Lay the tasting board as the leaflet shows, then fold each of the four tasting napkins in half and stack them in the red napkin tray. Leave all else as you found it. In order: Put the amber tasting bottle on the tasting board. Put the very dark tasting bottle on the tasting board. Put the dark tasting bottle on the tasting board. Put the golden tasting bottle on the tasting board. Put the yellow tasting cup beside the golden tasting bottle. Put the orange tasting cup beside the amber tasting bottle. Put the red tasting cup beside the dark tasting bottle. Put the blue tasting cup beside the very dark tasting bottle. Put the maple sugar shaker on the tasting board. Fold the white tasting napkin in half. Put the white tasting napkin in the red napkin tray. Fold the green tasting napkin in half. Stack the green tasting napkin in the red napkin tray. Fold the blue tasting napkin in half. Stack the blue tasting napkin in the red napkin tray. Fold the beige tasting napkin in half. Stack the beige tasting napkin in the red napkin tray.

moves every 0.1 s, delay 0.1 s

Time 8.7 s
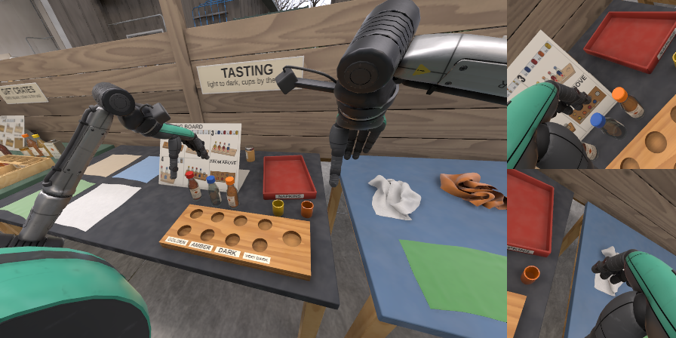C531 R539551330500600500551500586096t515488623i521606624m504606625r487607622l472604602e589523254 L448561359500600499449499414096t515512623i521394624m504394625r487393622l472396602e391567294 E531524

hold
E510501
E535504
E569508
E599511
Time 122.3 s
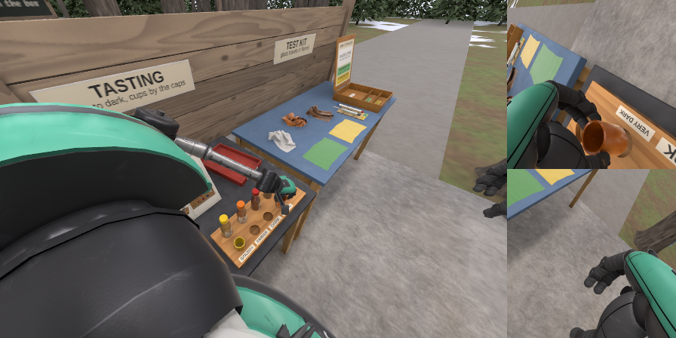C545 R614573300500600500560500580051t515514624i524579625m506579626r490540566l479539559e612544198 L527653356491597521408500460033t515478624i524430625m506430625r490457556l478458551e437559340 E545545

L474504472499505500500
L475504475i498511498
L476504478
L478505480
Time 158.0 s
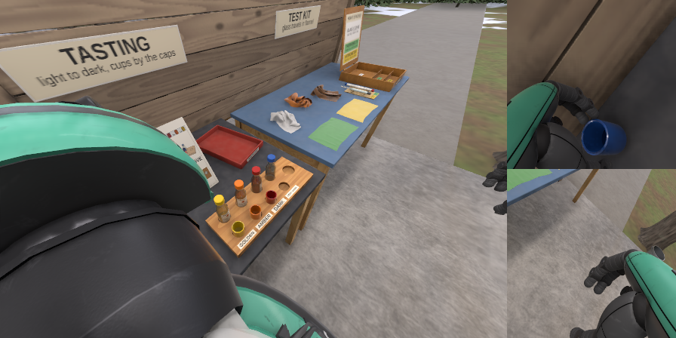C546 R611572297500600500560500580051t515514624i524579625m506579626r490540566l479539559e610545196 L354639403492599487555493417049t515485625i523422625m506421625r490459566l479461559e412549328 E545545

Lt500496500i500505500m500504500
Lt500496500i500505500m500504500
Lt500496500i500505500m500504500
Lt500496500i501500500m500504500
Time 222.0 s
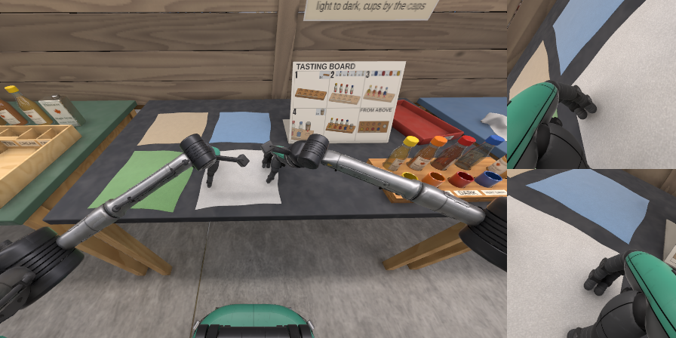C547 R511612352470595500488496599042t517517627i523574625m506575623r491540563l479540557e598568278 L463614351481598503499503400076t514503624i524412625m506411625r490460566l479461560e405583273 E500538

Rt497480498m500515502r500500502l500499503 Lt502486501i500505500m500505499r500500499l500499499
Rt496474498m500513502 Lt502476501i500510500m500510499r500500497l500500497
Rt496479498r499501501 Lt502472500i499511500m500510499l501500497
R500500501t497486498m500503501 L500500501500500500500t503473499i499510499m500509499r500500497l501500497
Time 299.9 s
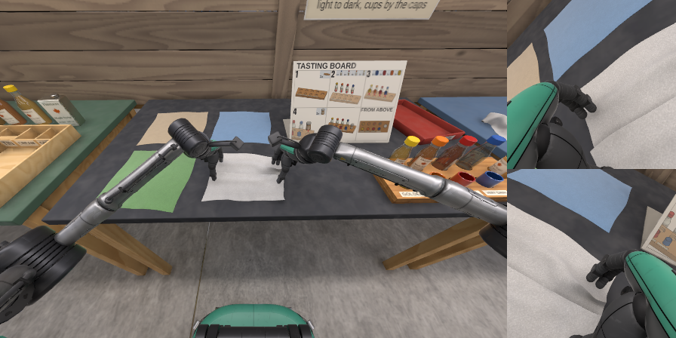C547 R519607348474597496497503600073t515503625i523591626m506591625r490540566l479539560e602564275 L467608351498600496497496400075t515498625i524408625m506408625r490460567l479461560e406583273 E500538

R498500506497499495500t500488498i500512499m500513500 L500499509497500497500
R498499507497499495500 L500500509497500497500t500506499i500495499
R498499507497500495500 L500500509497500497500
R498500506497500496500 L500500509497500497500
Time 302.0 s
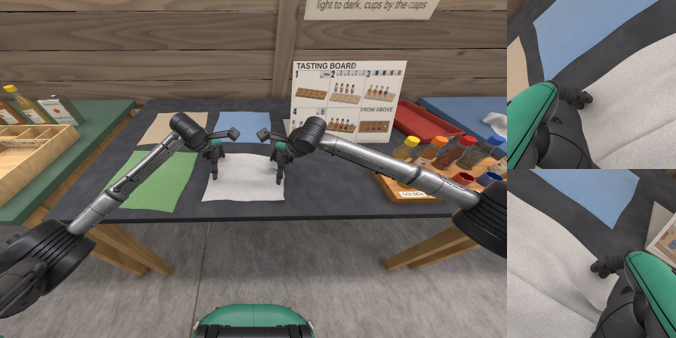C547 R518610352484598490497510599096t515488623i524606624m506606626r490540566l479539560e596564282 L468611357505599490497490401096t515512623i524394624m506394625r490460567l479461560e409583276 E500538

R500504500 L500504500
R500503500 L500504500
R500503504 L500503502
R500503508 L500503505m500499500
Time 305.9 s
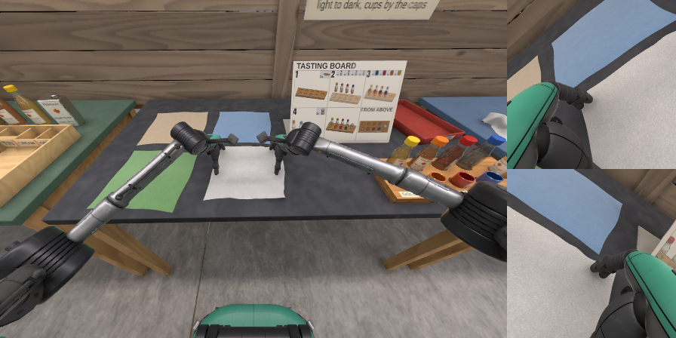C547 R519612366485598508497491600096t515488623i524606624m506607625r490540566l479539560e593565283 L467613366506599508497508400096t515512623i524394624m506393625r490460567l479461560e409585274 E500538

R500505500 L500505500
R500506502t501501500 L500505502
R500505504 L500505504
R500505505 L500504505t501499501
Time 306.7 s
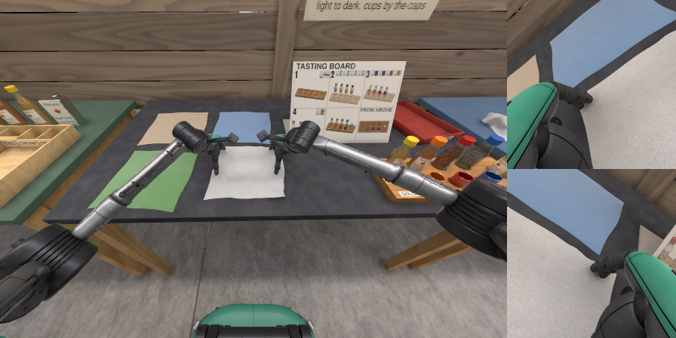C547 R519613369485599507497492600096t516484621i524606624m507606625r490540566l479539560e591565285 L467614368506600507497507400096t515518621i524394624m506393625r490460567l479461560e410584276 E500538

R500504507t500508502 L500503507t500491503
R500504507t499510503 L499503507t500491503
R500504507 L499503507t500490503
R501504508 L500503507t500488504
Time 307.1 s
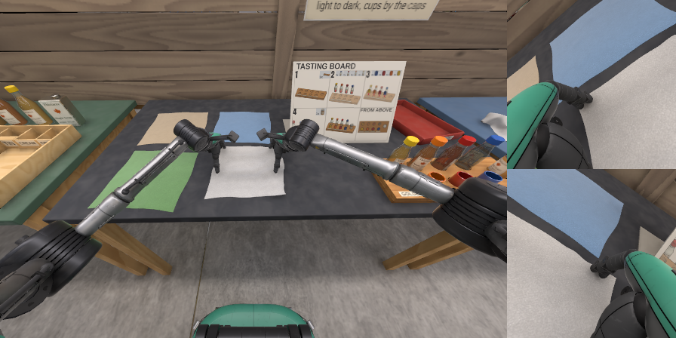C547 R518613371485599507497492600096t516484621i524606624m507606625r490540566l479539560e590565286 L467614370506600507497507400096t516517621i524394624m506393625r490460567l479461560e411584277 E500538

R501504508t499511503 L500503507
Rt498510502 Lt500488504
Lt500487504
Rt497507501 Lt500487504
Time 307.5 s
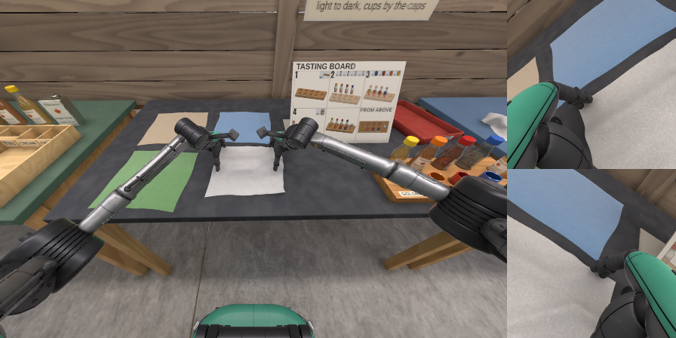C547 R518613372484599507497493600096t516485622i524606624m507606625r490540566l479539560e589565287 L467614372506600507497507400096t516515622i524394624m506393625r490460567l479461560e412584278 E500538

Lt499487504
Lt499486504
Rt497505501
R501504503501500500500t497506501
Lt500486503
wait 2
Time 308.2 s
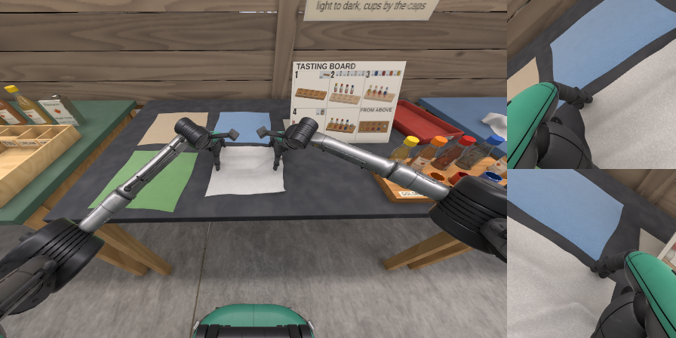C547 R518613373484598507497493600096t515487622i524606624m507606625r490540566l479539560e589565287 L467613372506600507497507400096t515512623i524394624m506393625r490460567l479461560e412584278 E500538

R502501502 L499500502e496498500
R502497501 L499496501t500490503
R501493500t497505501 L500493500
R500490498 L500491497t500499501
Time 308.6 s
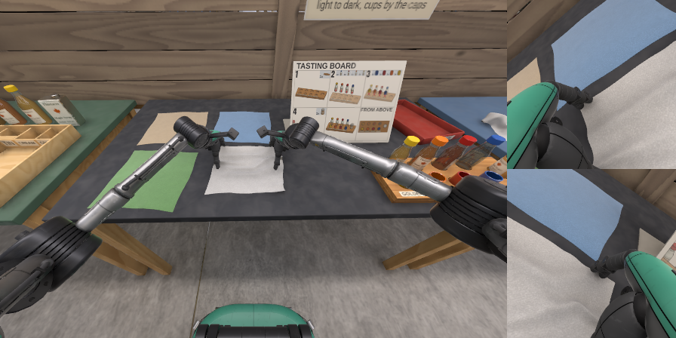C547 R519612372484599507497492600096t514490623i524606624m507606625r490540566l479539560e590565286 L467612371506600507497507400095t515503625i524394624m506393625r490460567l479461560e411583278 E500538

R500490490500500500500t501497501 L500491489499500501500t500507498
R500491483498500499500t502496500 L501493482497499501500t500510497
R500493480t502495500 L501494478496499501500t500508498
R500494481498500499500 L501495479496499501500t500505499
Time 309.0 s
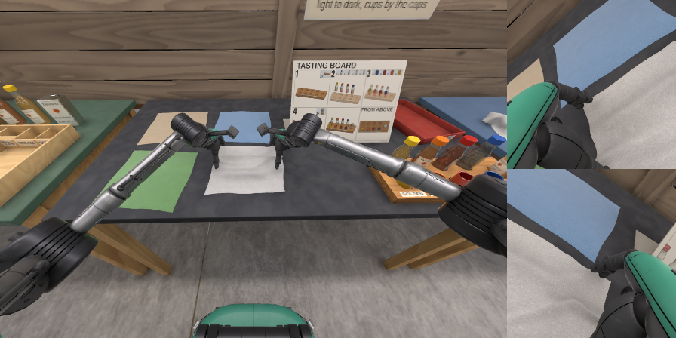C547 R519608368485599507497493600096t514490623i524606624m507606625r490540566l479539560e592563285 L467609367505600506498506400096t515507624i524394624m506393625r490460567l479461560e410582277 E500538

R500500485498500499500t501499500 L501501484
R501505491 L500506490499500501500
R500508496 L500508495
R500506499 L501506499
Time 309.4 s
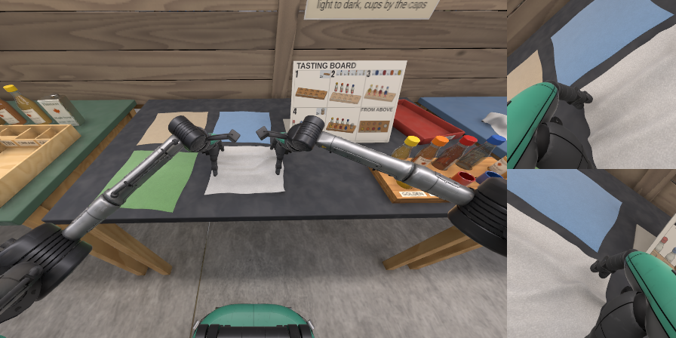C547 R519608362486599505497495600096t515488623i524606624m507606625r490540566l479539560e594563283 L467609360504600503498503400096t515512623i524394624m506393625r490460567l479461560e408583274 E500538

R500505500 L500505501
R500505500 L500504500
R499505499 L500505500
R500505499 L500505500
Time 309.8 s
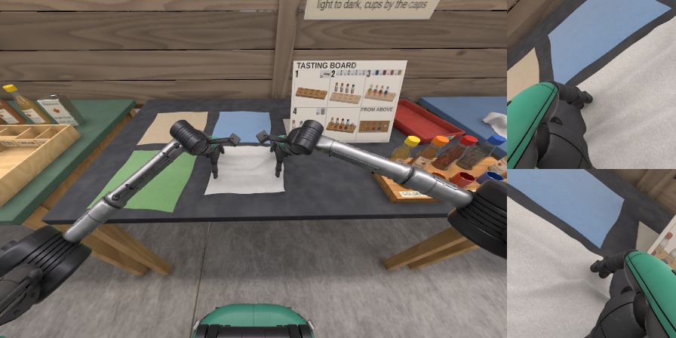C547 R519610362486599505497495600096t515488623i524606624m507606625r490540566l479539560e594564283 L467611360503600502498502400096t515512623i524394624m506393625r490460567l479461560e408584274 E500538

R500503500
hold
hold
hold
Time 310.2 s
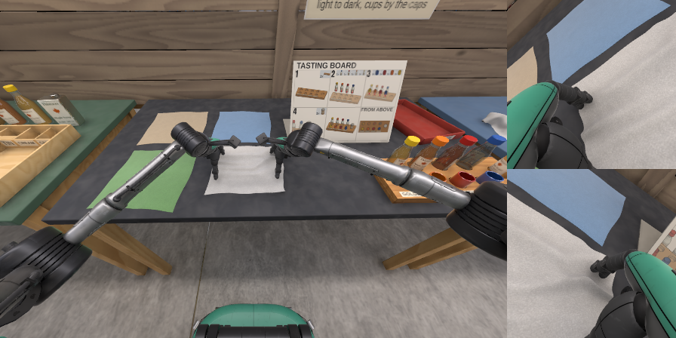C547 R519612361486599504497495600096t515488623i524606624m507606625r490540566l479539560e594565282 L467613360503600502498502400096t515512623i524394624m506393625r490460567l479461560e408584273 E500538

R500502500 L500502499
R500505500 L500505500
R500506499 L500506500
R500505499 L500505500
hold
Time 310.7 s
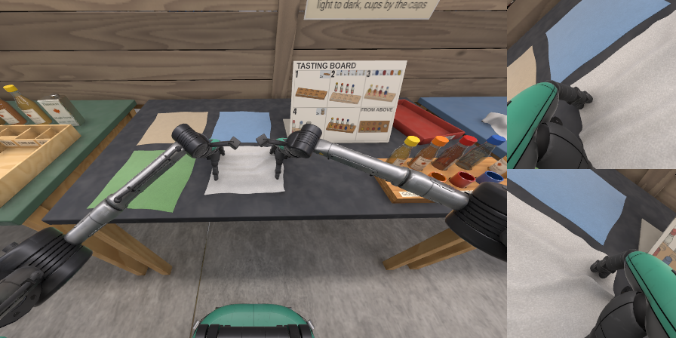C547 R519613362486599505497495600096t515488623i524606624m507606625r490540566l479539560e594565283 L467614360503600502498502400096t515513623i524394624m506393625r490460567l479461560e408585273 E500538

L500505500
hold
Lt501498501
Rt500502501i500497501m500497500 L500505499t500491502i500503501m500503500
Rt500508501i500492501m500491500 Lt500487502i500508501m500509500
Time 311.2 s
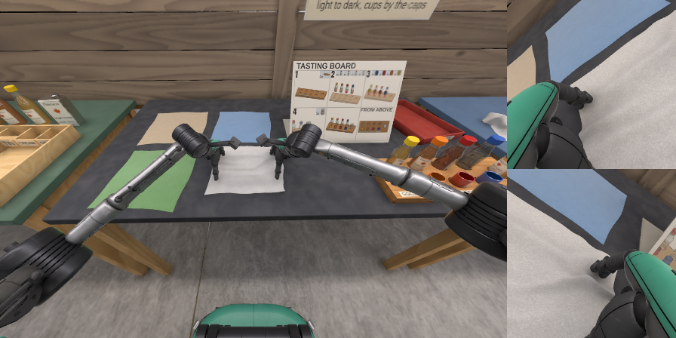C547 R519613362486599504497496600096t515488623i524606624m507606625r490540566l479539560e594565283 L467614360504600502498502400096t515513623i524394624m506393625r490460567l479461560e408585274 E500538

Rt500511501i500489501m500487500 Lt500486502i500511501m500512500
Rt500514501i500489500m500487500 Lt500486502i500512500m500513501
Rt500517502i500490500m500488501 Lt500495503i500510500m500514501
Rt500517502i500497500m499495500r500500499l500500499 Lt500502502i500504500m500512501
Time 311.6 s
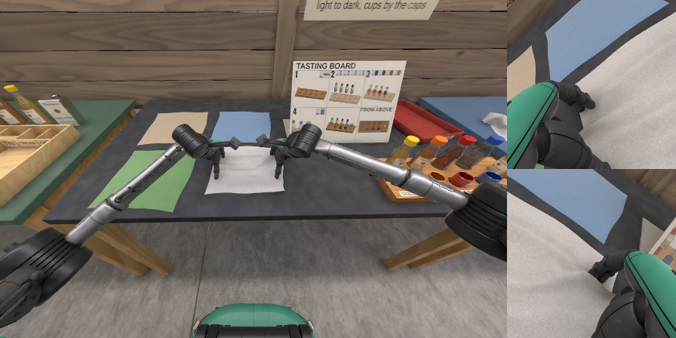C547 R519613362486599504497496600087t515492623i523593626m507595625r490540566l479539560e594565283 L467614360504600502498502400088t515507622i524407626m506400625r490460567l479461560e408585274 E500538

Rt501529500i500491500m499491499r500500497l500500497 Lt501501502i500499500m500501500
Rt501540498i499487500m499485498 Lt501486503i500505500m500502500r500500498l500500498
Rt502540497i499487499r500500497l501500497 Lt501472503i499512500m500508499r500500497
Rt502533496i499489499m500489499r500500497l501501498 Lt502463501i499516499m500513498r500500497l501500497
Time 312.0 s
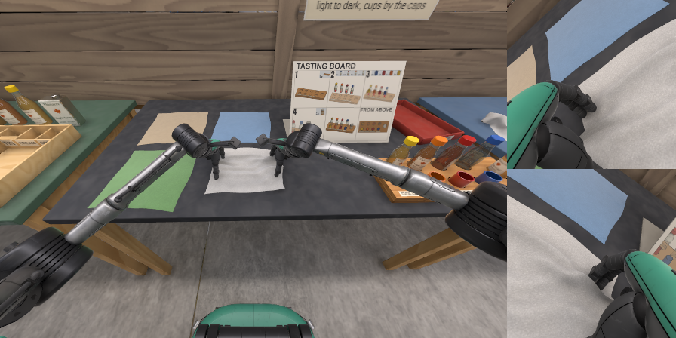C547 R519612361486599503497496600063t515505625i523582626m506583624r490540564l479539557e594565283 L467614360504600502498502400083t514508624i524411626m506408625r490460566l479461560e408585274 E500538

Rt501518496i500489498m500490499l501501498 Lt502463499i499513498m500513498r500500497l501499497
Rt499505499i501492499m500492500r500500497l500500498 Lt503463497i500511498m500510499r500500497
Rt499497501i501496500l500500498 Lt502471496i500506499r500500497l501500498
Rt499494502m500496501r499500497l500500498 Lt501502498i501483501m500490502r500500502l500500502
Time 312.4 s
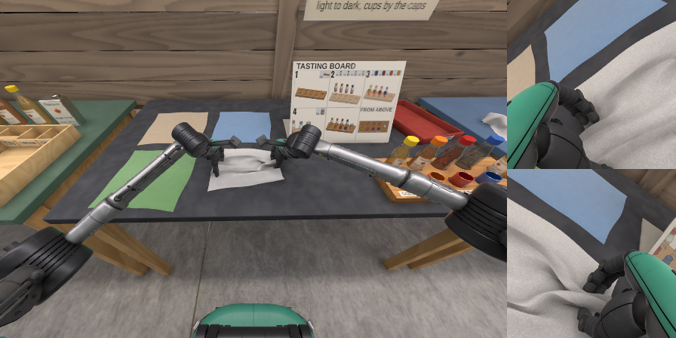C547 R519613362486599505497495600019t517536621i523568624m506572623r491540561l479540554e594565283 L467613360504600501498501400051t514492626i523429624m506423623r490460562l479460556e408585274 E500538

Rt499494502i500501501r499501498 Lt501508498r500501503
Rt499494502r499502499l500501500 Lt501510499i501485501l500500502
Rr500502501l500501501 Lt501508499r500500502l500500502
Rm500498501r500501503l500500502 Lt501507500m500498500
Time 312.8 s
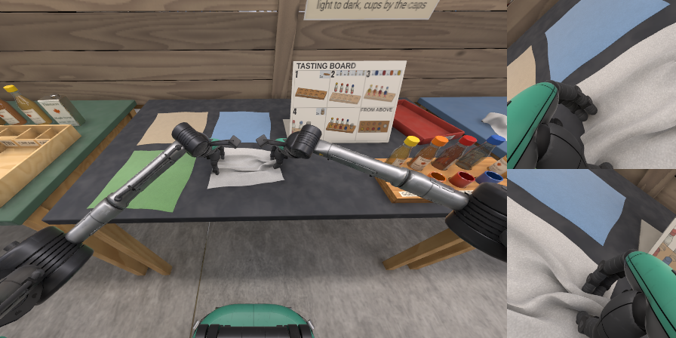C547 R519613362486599505497494600022t516532623i523568625m506570624r490541558l479540553e594565283 L467613360504600502498502400062t514491624i524414625m506414625r490461564l479460558e408585274 E500538

R500500501500500500500r500500503l500499503 L500500501500500500500t502507500m500499500
Ri500499500r500499503 Lt502508501m500499500r500499501l500501501
R500501500m500498500l501499502
Ri500499500 Lt499499501
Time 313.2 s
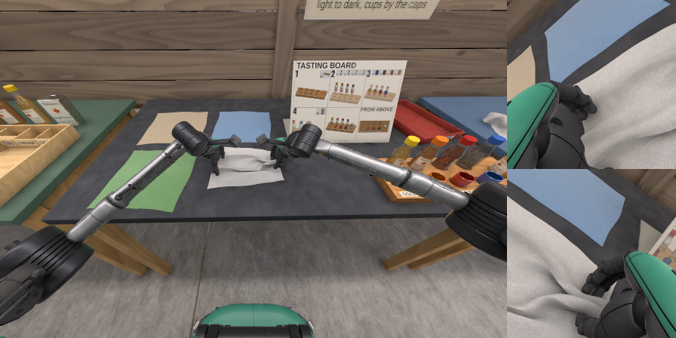C547 R519612362486599506497494600024t516530624i523568625m506568625r490541561l478540556e594565282 L467613360504600501498501400069t516497624i524413625m506413625r490460566l479461559e408584274 E500538

Rt499498500i500499500r500500501 Lt499497500
Rm500499500 Lt499497500
R500499499t499496501i500502500m500501500r500500501l500500501 L500499500t499496500
R500497499t499490501i501508500m500507500r500500502l500500502 L500497500
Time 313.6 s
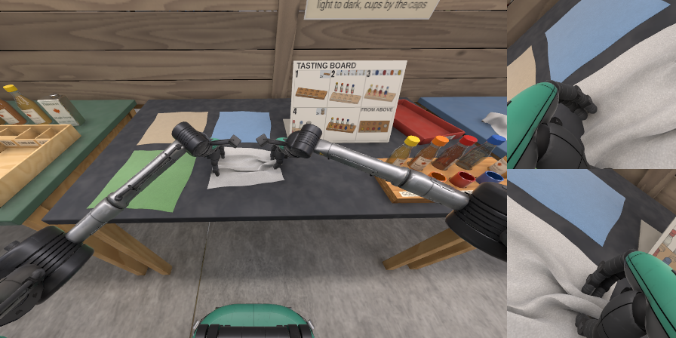C547 R519612362486599505497494600023t516529623i523567625m506568625r490541563l479539557e594565282 L467613360504600502498502400069t516497624i524413625m506413625r490460566l478461560e408584274 E500538

R500495500t500485501i500513500m500512500 L500494500
R500493500t500486500i500512500m500512500r500500502l500500502 L500493500
R500490500 L500492500
R500487500 L500491499
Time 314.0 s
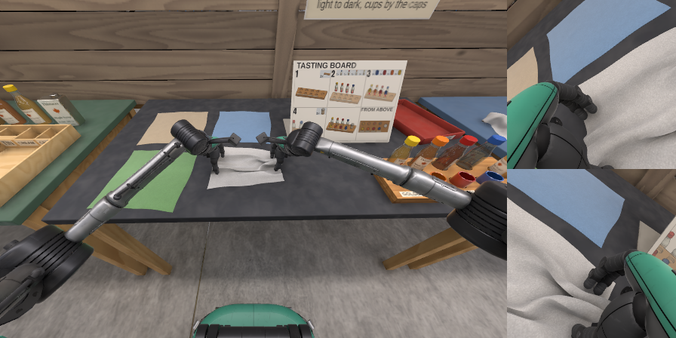C547 R519611362486599505497494600048t515516625i524579625m506579625r490541565l479539559e594564282 L467611360504600502498502400066t515493624i524413625m506413625r490460566l478461560e408584274 E500538

R500484500 L500490499t500501500
R500483500 L500489499
R500489494500498500500 L500492492500497500500
R500497486500495499500 L501498481501494500500
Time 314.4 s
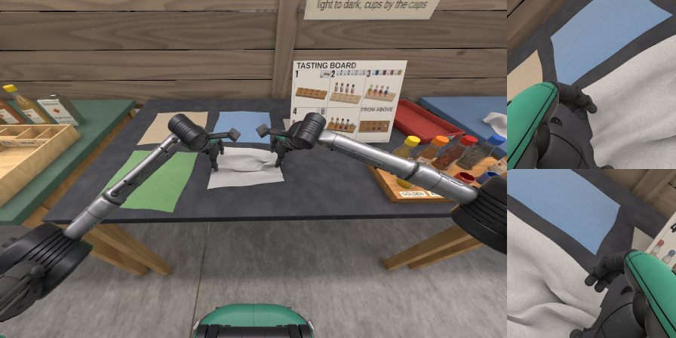C547 R519604362486599506497494600055t515512624i524581625m506582625r490541566l478539559e595562283 L467607360504600502498502400066t515494624i524413625m506413625r490460566l478461560e408583275 E500538

R501500482500494499500 L501502474501492500500
R501501481501493499500 L501502472500491500500
R501502481501493500500 L501502472500491500500
R501502481500494500500 L501502473500491501500
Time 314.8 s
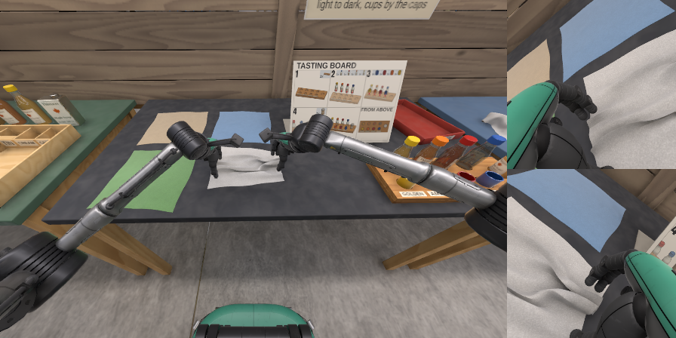C547 R519604355487599505489493599055t515512624i524581625m506582625r490541566l478539559e599561280 L467607351504600503509503400066t515494624i524413625m506413625r490460566l478461560e406586271 E500538

R500508484500496499500 L501505478500494501500
R500517488 L500509485
R500517493500499500500 L500510492
R500511498 L500508498
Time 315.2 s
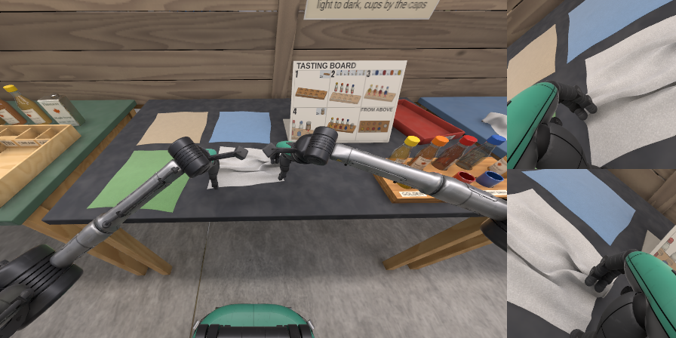C547 R519607348487599505483493598055t515512624i524581625m506582625r490541566l478539559e602562277 L467609341503600505518504402066t515494624i524413625m506413625r490460566l478461560e405588266 E500538

R500507500 L500506500
R500506500 L500506500
L500504500
R500501500
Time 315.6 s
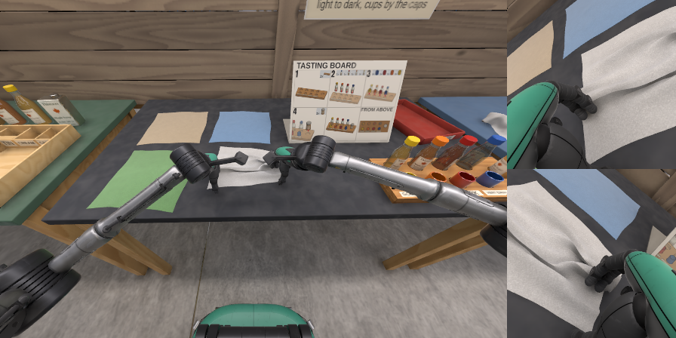C547 R519611348487599505482493598055t515512624i524581625m506582625r490541566l478539559e602564276 L468612341503600504517504402066t515494624i524413625m506413625r490460566l478461560e405589265 E500538

R500500500
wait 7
R500502500 L500502501e498498501
R500505500 L500505502
R500506499 L500506502
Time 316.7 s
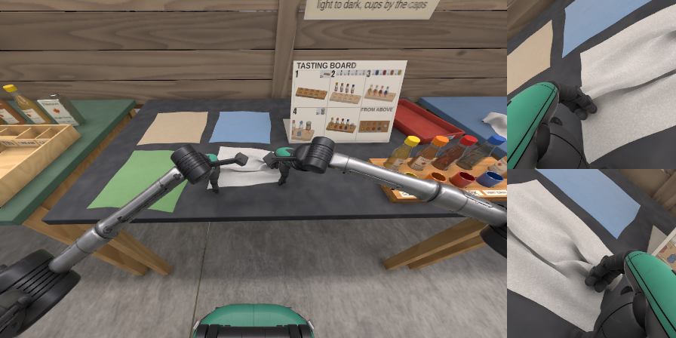C547 R519612348487599505482493598055t515512624i524581625m506582625r490541566l478539559e602564276 L468613341503600504517504402066t515494624i524413625m506413625r490460566l478461560e405589265 E500538

R500508499 L500507501t500499500
Lt500498500
hold
Rt501499501
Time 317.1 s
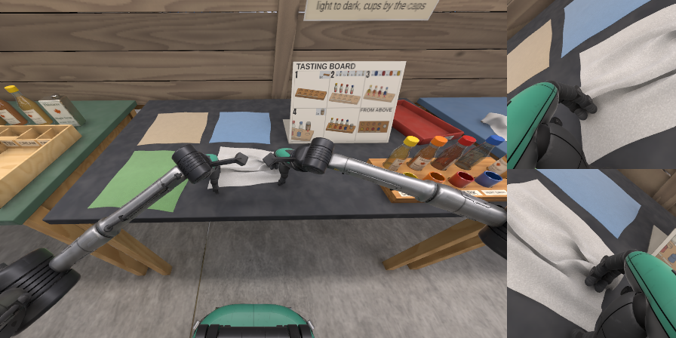C547 R519612348487599505482493598054t514513624i524581625m506582625r490541566l478539559e602564277 L468613342503600504517503402067t515495624i524413625m506413625r490460566l478461560e405589266 E500538

Lt501497501
hold
Rt501505500i500496500m500496500 Lt501493500i500504500m500504500
Ri500495500m500495500 L500507501t500495500i500505500m500505500
Ri500495500m500495500 Lm500505500
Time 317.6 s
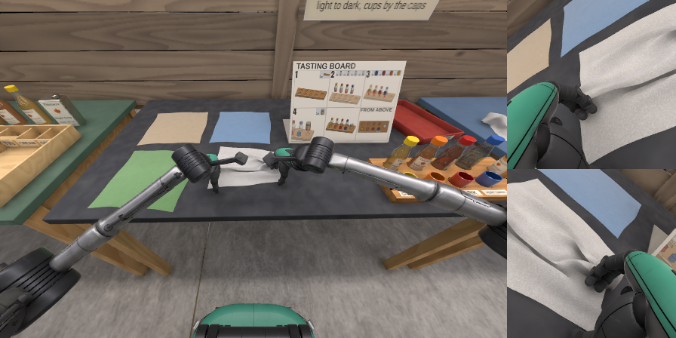C547 R519612348487599504482493598053t515513624i524581625m506581625r490541566l478539559e602564277 L468613342503600503517503402066t515495624i524413625m506413625r490460566l478461560e405589266 E500538

Ri500495500m500495500 Lt501494500i500505500m500505500
Rt500504500i500496500m500495500 Li500505500m500505500
Rt500505500i500496500m500495500 Li500505500m500505500
Ri500496500m500495500 Lt501493501i500505500m500505500
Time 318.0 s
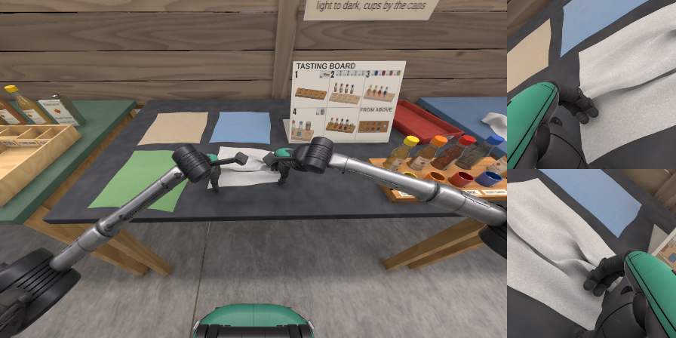C547 R519612348487599504482493598045t514514624i523574625m506574625r490541566l478539559e602564277 L468613342503600503517503402059t514494624i524420625m506420625r490460566l478461560e405589266 E500538

Rt501505500i500496500m500495500 Li500505500m500505500
Rt501506500i500496500m500495500 Li500505500m500505500
Rt501501500i500496500m500495500 Lt501494500i500505500m500505500
Ri500496500m500495500 Li500505500m500505500
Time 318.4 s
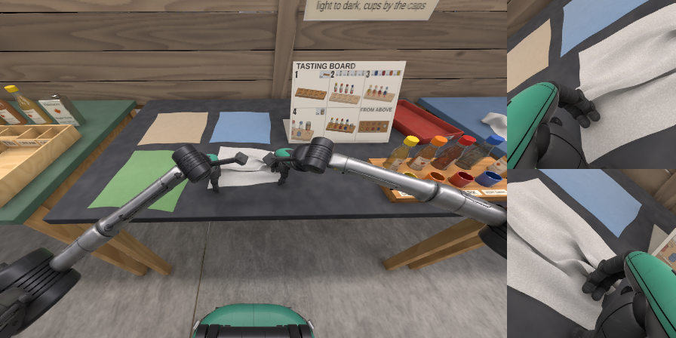C547 R519612348487599504482493598039t514514624i523569625m506568625r490541566l478539559e602564277 L468613342503600503517503402052t514494624i524426626m506426625r490460566l478461560e405589266 E500538

Ri500496500m500495500 Li500506500m500505500
Ri500496500m500495500 Lt501493500i500506500m500505500
Ri500496500m500495500 Li500506500m500505500
Ri500496500m500495500 Lt501492500i500506500m500505500
